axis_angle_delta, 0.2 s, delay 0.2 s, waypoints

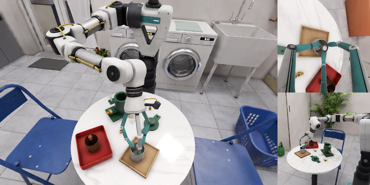R 652 101 90, 44 22 -87, 78 -58 24, 30, tips 0 -21 199, 19 11 199, -18 11 199. Camera 911 157 594, -73 -18 -65, -27 96 4

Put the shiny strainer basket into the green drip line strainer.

position: 0.0 0.0 -0.1; rotation: -0.54 0.84 -0.05 0.5; gripper: 2.2; thumb: 0.0 0.4 0.0; index: -0.4 -0.2 0.0; middle: 0.3 -0.2 0.0
